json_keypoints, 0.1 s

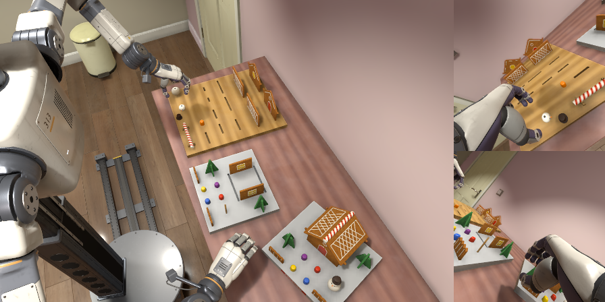R 490 -228 111, 46 49 -74, 52 53 67, 30, tips 15 24 124, 21 69 126, 4 69 125, -12 70 122, -27 72 109. L 364 426 112, 0 0 -100, -99 -10 0, 57, tips 14 -11 125, 24 -82 125, 6 -83 126, -10 -41 66, -22 -39 59. Base. Camera 463 -589 1070, 4 59 -81, 98 -16 -7
{"right": {"points": [434.1, -286.2, 200.0, 476.5, -241.0, 94.3, 502.6, -214.6, 127.9], "thumb": [15.0, 24.1, 124.1], "index": [21.0, 69.4, 125.5], "middle": [4.1, 68.9, 125.4], "ring": [-12.4, 69.7, 121.7], "little": [-27.5, 72.0, 109.2]}, "left": {"points": [363.9, 426.0, 232.3, 325.4, 421.6, 112.5, 401.6, 429.6, 112.2], "thumb": [14.4, -10.7, 124.8], "index": [23.9, -82.0, 125.3], "middle": [6.0, -82.7, 125.6], "ring": [-9.7, -40.6, 66.2], "little": [-21.6, -39.2, 59.3]}, "base": [0.0, 0.0, 0.000]}

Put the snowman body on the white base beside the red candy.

{"right": {"points": [434.2, -286.2, 200.1, 476.5, -241.0, 94.3, 502.8, -214.6, 127.9], "thumb": [15.1, 23.6, 124.5], "index": [21.0, 68.8, 125.7], "ring": [-12.5, 70.2, 121.8], "little": [-27.4, 72.2, 109.2]}, "left": {"points": [357.5, 481.2, 225.0, 320.0, 474.7, 104.9, 395.3, 488.6, 105.0], "thumb": [14.5, -10.8, 124.8], "index": [23.8, -82.1, 125.1], "middle": [5.9, -82.6, 125.5], "ring": [-9.8, -40.6, 65.7], "little": [-21.4, -39.2, 59.4]}, "base": [0.1, -0.2, 0.000]}
